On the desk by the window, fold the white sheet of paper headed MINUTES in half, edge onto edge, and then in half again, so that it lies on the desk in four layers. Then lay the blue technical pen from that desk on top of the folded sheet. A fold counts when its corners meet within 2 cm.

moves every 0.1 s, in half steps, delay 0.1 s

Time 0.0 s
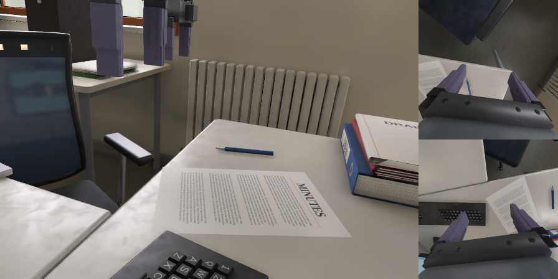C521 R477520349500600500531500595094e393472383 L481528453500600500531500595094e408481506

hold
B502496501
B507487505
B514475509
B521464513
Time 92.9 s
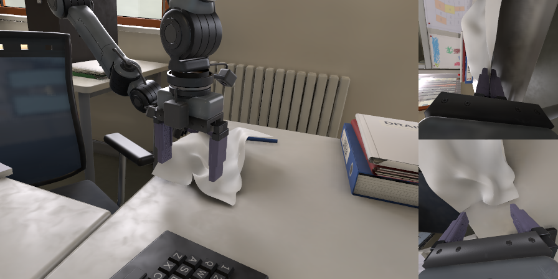C521 R495561369504600506585500447094e451444326 L509571428585531457472595514006e402498489

R502462501504500497500
R502480501
hold
hold
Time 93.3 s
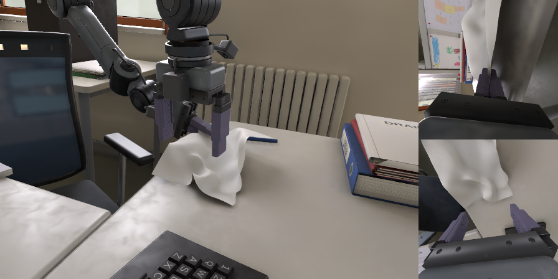C521 R496552369506599508585499447094e451438320 L509571428585531457472595514006e402498489

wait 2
R498500499 L501500498
R498500495 L501500494 B500501502
R497500489500502500500 L499500488500502500500 B500502504
R493500487 L499500486500504500500 B500502506
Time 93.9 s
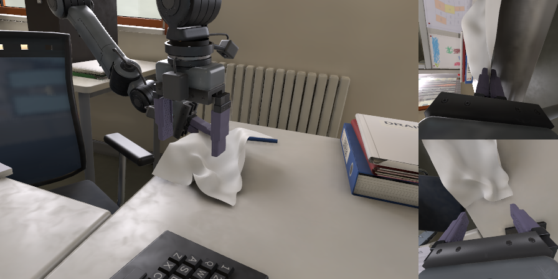C521 R495552369506599508585499447094e451438320 L509571428585531457472595514006e402498488

R491500484501504498500 L499500481500504500500 B501503508
R491500475500506500500 L498500474500504500500 B501503510
R490500472500506500500 L498500470500504500500 B501504512
R487500470500504500500 L497500467500506500500 B501505514
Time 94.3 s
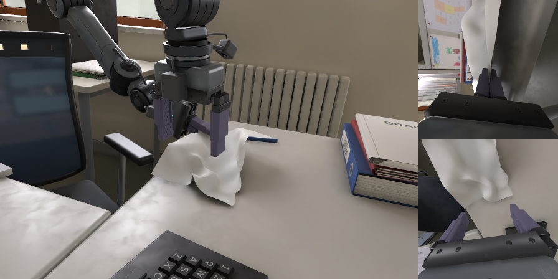C521 R495552369507599508584499446094e452438319 L509571428584531456472595514006e402498489

R484502466500504500500 L497500464500506500500 B502505515
R486500463500506500500 L499500461500506500500 B502505517
R483500456500508500500 L499500452500508500500 B502506518
R481500456500508500500 L497500451500508500500 B502507519
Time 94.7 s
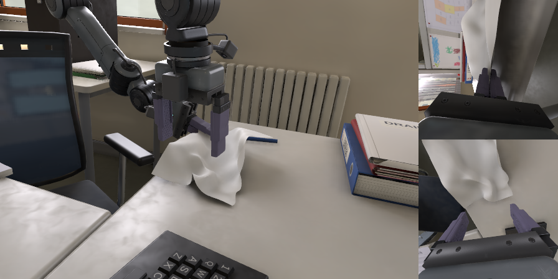C521 R495552369507599508585499447094e455437317 L509571428585531457472595514006e401499488

R478500456500508500500 L496500452500508500500e517502486 B502507521
R480500453500510500500 L496500448500510500500 B502507522
R478500447500510500500 L497500446500510500500 B502507522
R477500446500508500500 L496500444500508500500 B502508523
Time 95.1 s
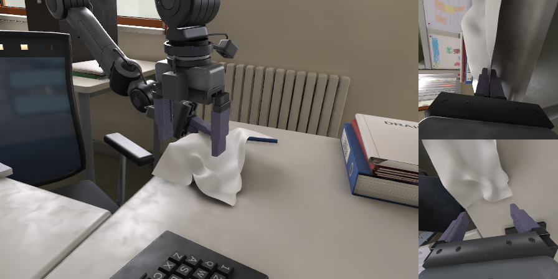C521 R495552369507599508584499446094e458436316 L509571428584531456472595514006e401499489

R476500448500508500500 L495500443500508500500 B502508523
R476502451500510500500 L495500443500510500500 B502508523
R477500449500510500500e477490463 L496500444500510500500 B502508524
R477500446500510500500e477488463 L496498444500510500500 B502508524
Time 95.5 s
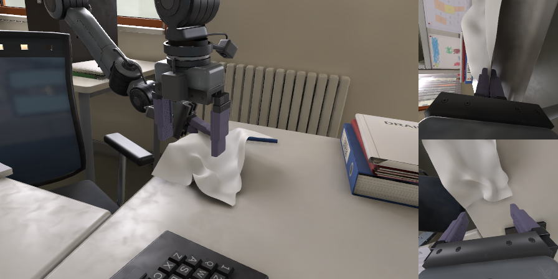C521 R495552369507599508584498446094e461435315 L509571428585531457472595514006e400500488

R478500447500508500500 L495500445500510500500 B502507523
R477502449499508502500 L495500445500510500500 B502507522
R479500450500508500500 L497500446500508500500 B502507522
R479500455502508501500 L496500448500508500500 B502507521
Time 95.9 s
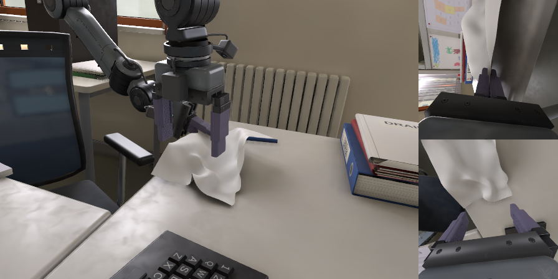C521 R495553369507599508585499447094e464433315 L509571428584531456472595514006e400499488

R479500455500508500500 L496500452500508500500 B502507520
R482500458500508500500 L498500453500508500500 B502507519
R484500462500508500500 L498500458500506500500 B502506518
R485500465500506500500 L499500461500506500500 B502505516
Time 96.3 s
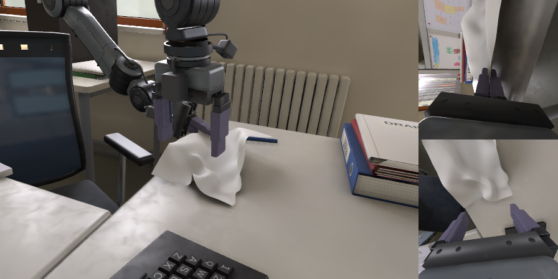C521 R495552369507599508585499447094e465431315 L509571428585531457472595514006e400499487

R486500467500506500500 L497500464500506500500 B501505514
R487500473500506500500 L498498470500506500500 B501504512
R489500478 L497500476500504500500 B501503511
R491500479500502500500 L500502479500504500500 B501503509
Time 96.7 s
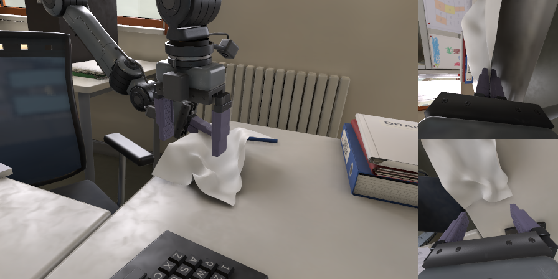C521 R495552369507599508584499446094e466431316 L509571428585531457472595514006e400498487

R493500483500504500500 L501500482 B501503507
R495502488 L499500490 B500502505
L498500495 B500501503
R497500496
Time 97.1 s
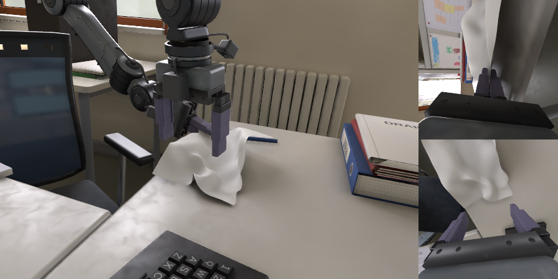C521 R496553369507599508585499447094e467430316 L509571429585531457472595514006e400498486

L501500498
hold
hold
hold
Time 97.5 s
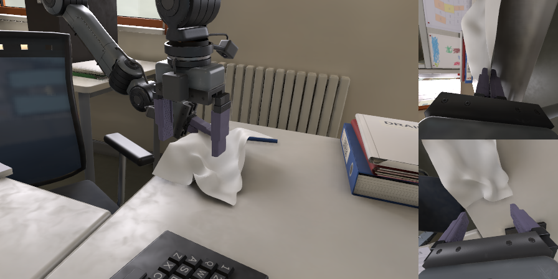C521 R495553369507599508585499447094e467430316 L509571428585531457472595514006e400497486

R507492513496488500491 L500500500
R512484529494476499476
R518480546491464500500
R518478555488454501461
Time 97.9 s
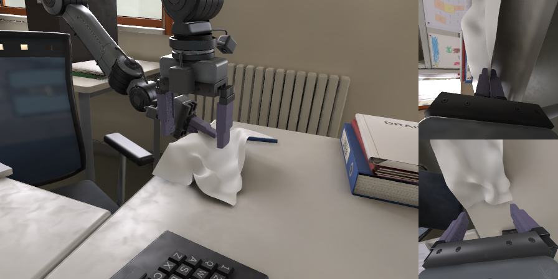C521 R497550373506600506591497458094e469429319 L509571428585531457472595514006e400497486

R522480564487448500500
R526484569488446501465
R527490576490444501500
R531496581492444502484
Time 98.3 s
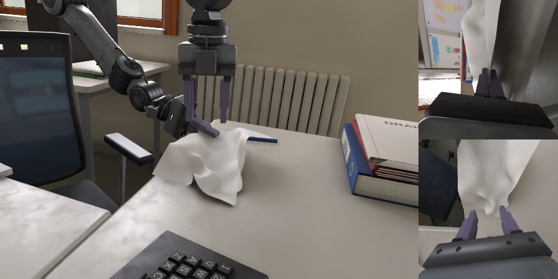C521 R502546388505600499600495497044e479428333 L509571428585531457472595514006e400497486

R535502587494440503500
R540502594496436503492
R540502594496438503500
R539502587496444503496
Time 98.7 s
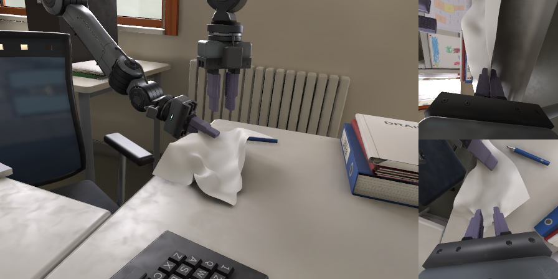C521 R510547407504600497590498543026e488428355 L509571428585531457472595514006e400497486

R530504566497458501500
R520512543499472502500
R510542519499486502500
R504566505
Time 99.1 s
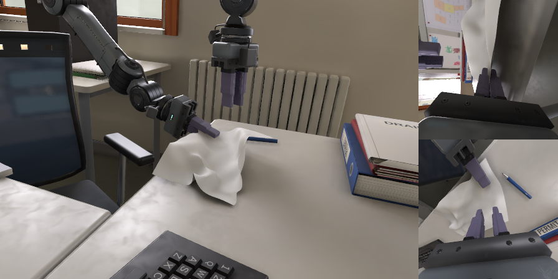C521 R516549420503600496575500567022e489429373 L509571428585531457472595514006e400497486

R505560491
R514540483
R520530476
R519528478
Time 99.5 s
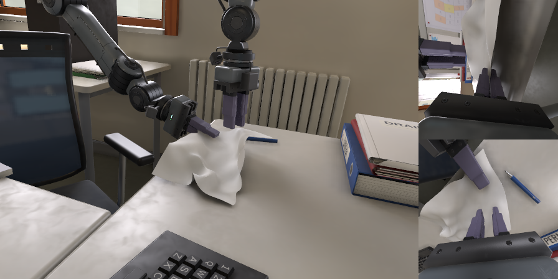C521 R518561418503600496574501567022e488437377 L509571428585531457472595514006e400497486

R515530481
R516530483
R516534483
R516536483501500498504
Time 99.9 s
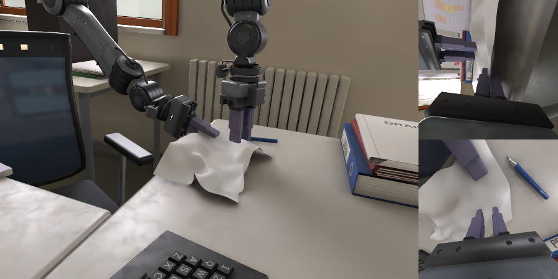C521 R522567414503600496574500567022e486442378 L509571428585531457472595514006e400497486

R513538484
R513534484500500500514
R515522485
R517512482500500500524
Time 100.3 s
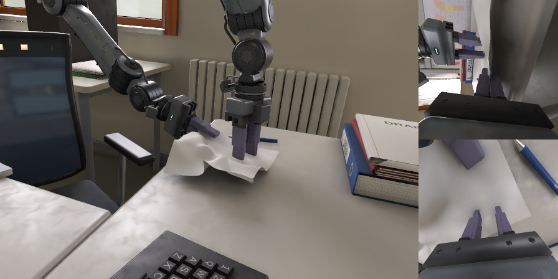C521 R525575411503600496574500567036e483449381 L509571428585531457472595514006e400497486

R521506473
R520506472498500499523
R522506471
R519506469498500499514
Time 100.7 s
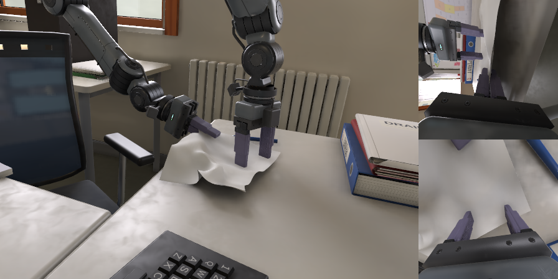C521 R529575407503600497574500567072e482451382 L509571428585531457472595514006e401497486

R523506467
R518506471498500499506
R517506473
R514504478
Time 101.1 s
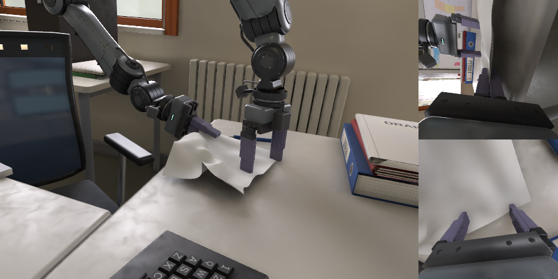C521 R534575402502600497574500567090e481453382 L509571428585531457472595514006e401497486

R509504484
hold
hold
hold
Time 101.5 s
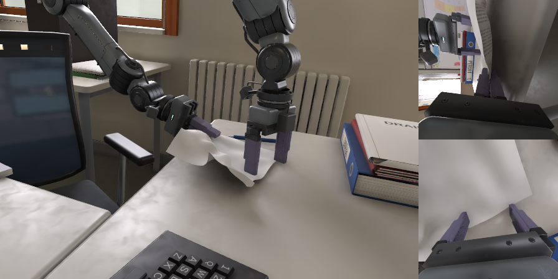C521 R535575400502600497575500567090e481454383 L509571428585531457472595514006e401497486

hold
hold
hold
hold
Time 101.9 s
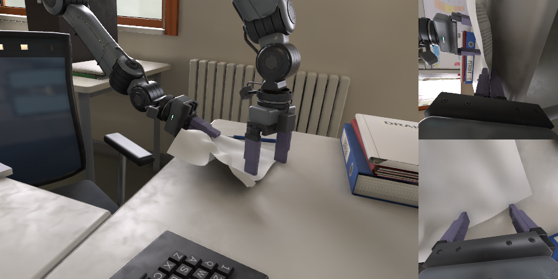C521 R535575400503600497574500567090e481454382 L509571428585531457472595514006e401497486

hold
hold
hold
hold
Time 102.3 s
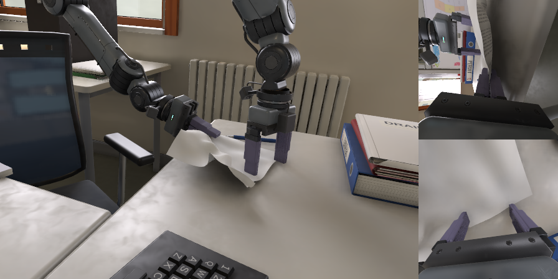C521 R535575400503600497574500567090e481454382 L509571428585531457472595514006e401497486

hold
hold
hold
hold
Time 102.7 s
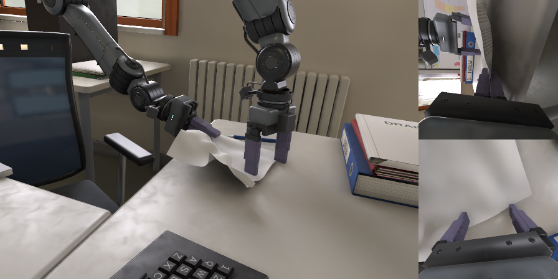C521 R535575400503600497574500567090e481454382 L509571428585531457472595514006e401497486

hold
hold
hold
R501494494
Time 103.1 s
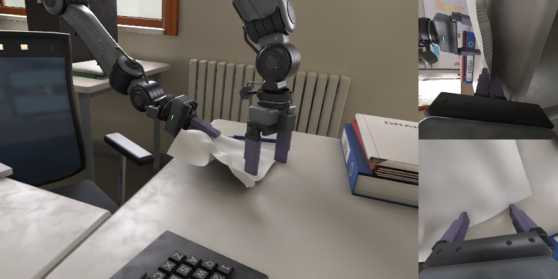C521 R535575400503600497574500567090e481454382 L509571428585531457472595514006e401497486

R502480492
R503460495
R504444497
R505440496
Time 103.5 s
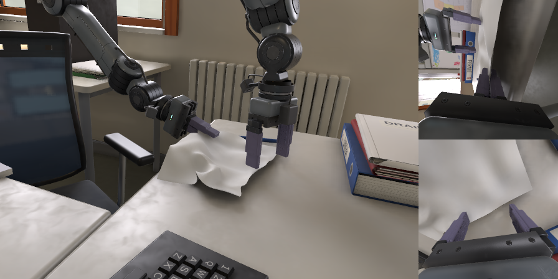C521 R535569399503600496574500567090e484449378 L509571429585531457472595514006e400498486

R501446498500502500492
R490462506500508500500
R476478514500514500473
R459486526500526500500
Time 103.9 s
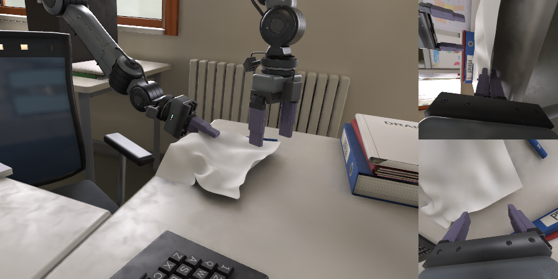C521 R535559399504600496577500564078e488438371 L509571428585531457472595514006e400497486

R445488534500536500472
R438490539499540502500
R435490540499542502477
R438492539500540500500
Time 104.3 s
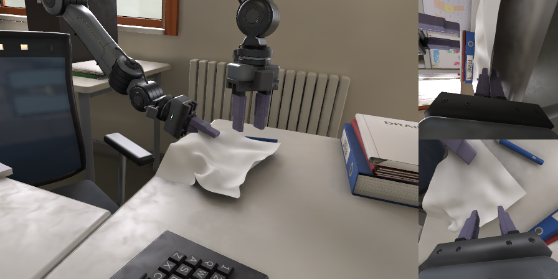C521 R522556407502600495591500541036e488436368 L509571428585531457472595514006e400497486

R446496532500536500494
R464500521500526500500
R480510512500514500500
R493534505
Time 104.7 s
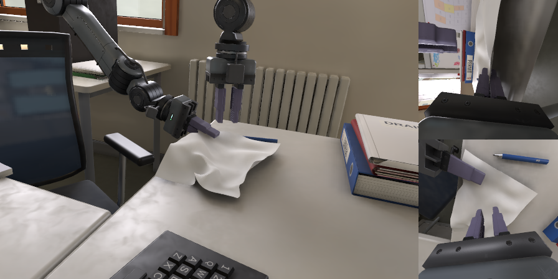C521 R512556413501600495598500518022e487437366 L509571428585531457472595514006e400497486

R498558499
R501554485
R505538469
R509532462
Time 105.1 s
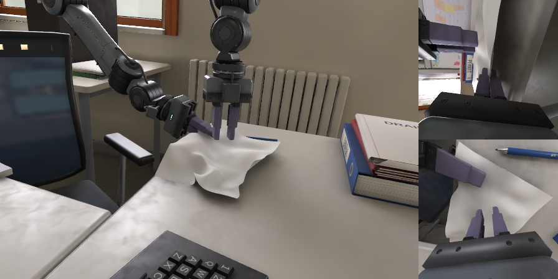C521 R512566411501600495598500518022e486444369 L509571429585531457472595514006e400497486

R506534464500500500505
R504536472
R504538472500500500513
R506524467
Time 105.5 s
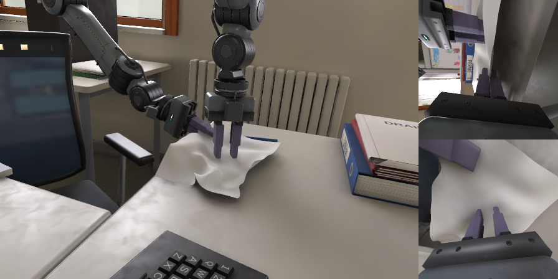C521 R513574404501600494598500518032e484448368 L509571428585531457472595514006e400497486

R508508461500500500510
R506506451e491506461
R504506446500500500508e490510456
R504506443e491504461
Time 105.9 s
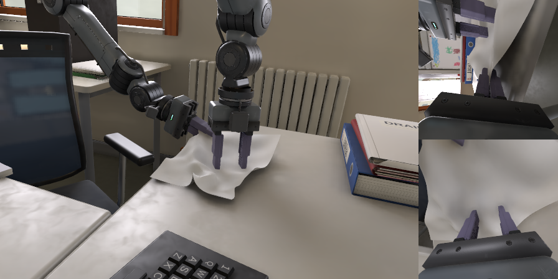C521 R515575396501600496598500517051e483450363 L509571428585531457472595514006e401497486

R507504445498500499508
R507504445
R506504447497500501506
R506504447
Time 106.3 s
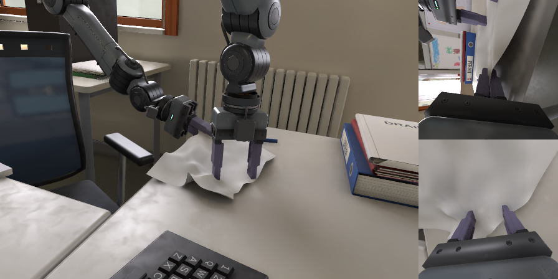C521 R517575386501600496598500517066e481449355 L509571428585531457472595514006e401497486

R508504443496500498507
R506506442
R504504446497500501505
R506504447
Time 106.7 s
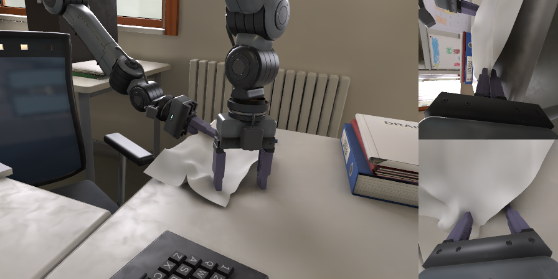C521 R519575376501600496598500517078e480448350 L509571428584531456472595514006e401497486

R507504454
R506504464498500499500
R504504472
R501504482
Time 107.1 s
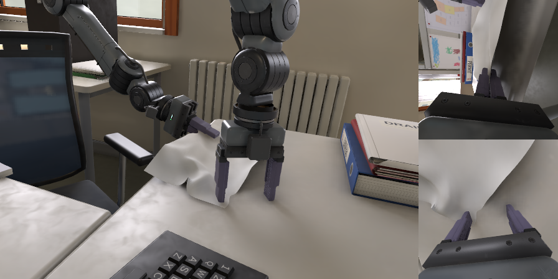C521 R520575367500600496599501517078e479448346 L509571428584531456472595514006e401497486

R500504491498498499503
R500504496498498499503
hold
hold
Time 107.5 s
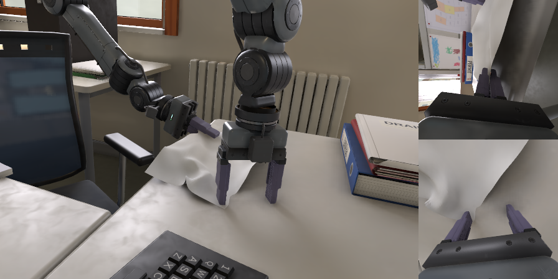C521 R520575366500600496599501517078e479447346 L509571428584531456472595514006e401497486

hold
hold
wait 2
R496488498
R496470498
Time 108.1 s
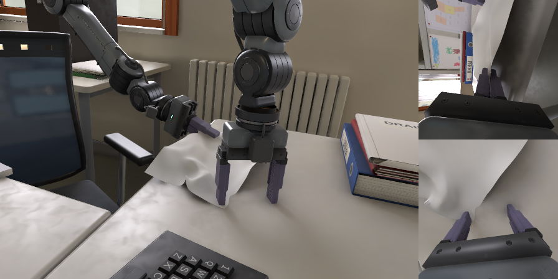C521 R520575366500600495599501517081e479447346 L509571428585531457472595514006e401497486

R502446501499500497500
R502434501499500497496
R498440508500502500500
R494454519499506502483
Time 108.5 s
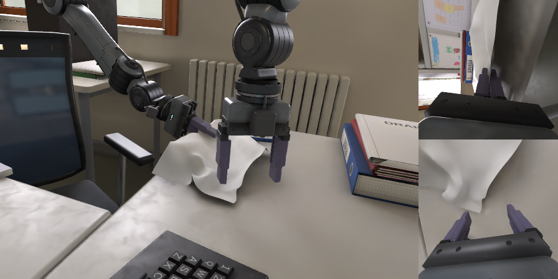C521 R520563366502600495599499517081e480440339 L509571428585531457472595514006e400497486

R485464544499514502500
R476470565497524501484
R471478580497530501500
R469486588496530500486
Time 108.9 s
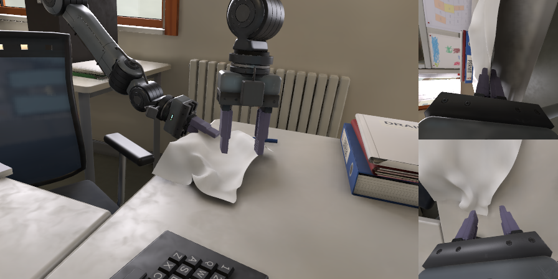C521 R516555376500600493600500503048e481435339 L509571428585531457472595514006e400497486

R470494581496530500500
R473500576496528500490
R476516566496524500500
R477532563496522500490
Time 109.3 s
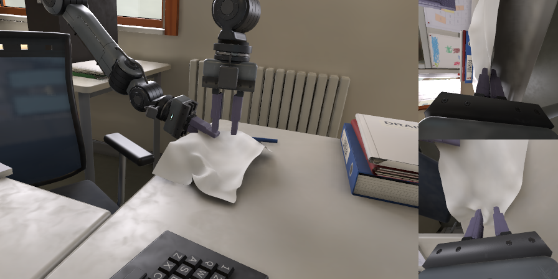C521 R510555394499600490598500482026e483439349 L509571428585531457472595514006e401497486

R478546561495522502500
R479554555495520502500
R484548525496512500500
R490538493498504499500
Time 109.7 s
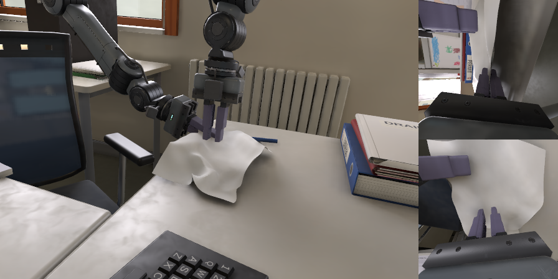C521 R505565406496599487594500467016e483448364 L509571429585531457472595514006e400497486

R495532472
R493532471
R492532473
R489530474500500500504
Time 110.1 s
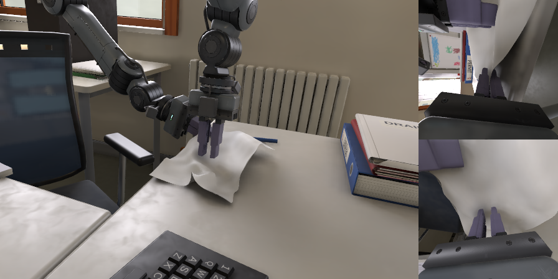C521 R504572401496599486594499466016e481452364 L509571428585531457472595514006e401497486

R488518468
R487508461500500500512
R485506456
R483506452497500501523
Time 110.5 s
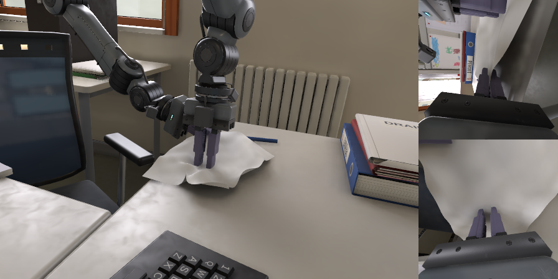C521 R502575395496599487594499465016e480453359 L509571428585531457472595514006e401497486

R481506456
R480506457497498501515
R479506450497498501500
R479506446496498503514
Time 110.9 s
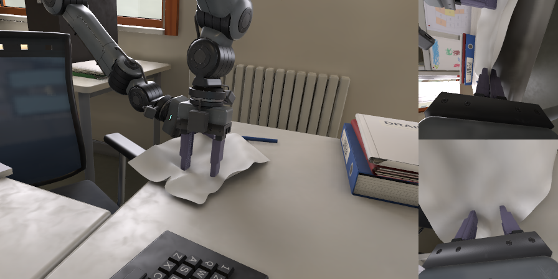C521 R500575388497599488594499465051e479452352 L508571426584531455472595514006e401497486

R477506449
R479506455497498501513
R482506458
R482506458496498500511
